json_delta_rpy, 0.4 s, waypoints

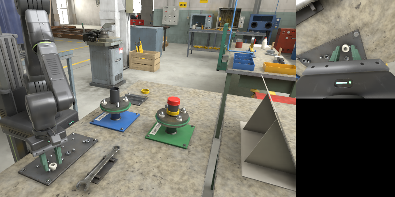R 409 -279 34, 0 0 -100, -31 -95 0, 35. Base. Camera 910 -653 523, -35 85 -40, 92 39 3

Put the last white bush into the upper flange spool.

{"arm": {"position": {"x": 0.2, "y": 0.5, "z": 6.1}, "grip": 0.00}, "base": {"forward": -0.1, "left": 0.1, "turn_left": 0.0}}
